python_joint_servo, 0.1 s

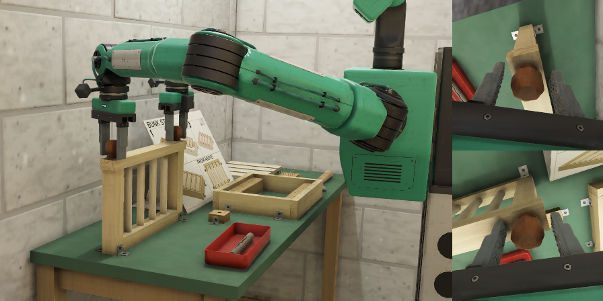R joints 98 21 -86 88 -83 97 -98, 608 -43 240, 0 -1 -100, -25 -97 1, 56. L joints 113 44 -109 88 106 -88 99, 650 285 239, 0 0 -100, 85 -53 0, 56. Torso joints 585. Camera 69 1591 475, 23 -96 -16, -97 -24 3
right.servo_j([1.716, 0.369, -1.501, 1.542, -1.444, 1.698, -1.705])
right.gripper.move(0.056)
left.servo_j([1.965, 0.761, -1.894, 1.529, 1.848, -1.536, 1.729])
left.gripper.move(0.056)
torso.move(0.585)

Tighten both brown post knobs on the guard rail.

right.servo_j([1.697, 0.368, -1.476, 1.541, -1.458, 1.716, -2.245])
left.servo_j([1.981, 0.758, -1.918, 1.530, 1.863, -1.525, 2.268])
